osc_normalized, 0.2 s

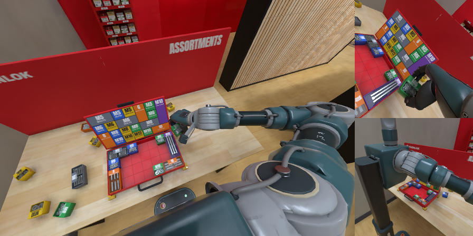R 393 -132 208, 9 3 -100, 88 46 9, 49, tips 16 14 125, 23 79 126, 6 77 125, -11 43 56, -22 42 51. Base. Head -20 55. Camera 120 -30 711, 54 -19 -82, -34 -94 0

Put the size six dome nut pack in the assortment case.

[-0.038, 0.227, -0.220, 0.033, -0.109, -0.170, 0.28, 0.000, 0.000, 0.000, 0.000, 0.000, 0.000, 0.000, 0.000, 0.000, 0.000, 0.000, 0.000, 0.000, 0.000, 0.000, 0.000, 0.000, 0.000, 0.000, 0.000]
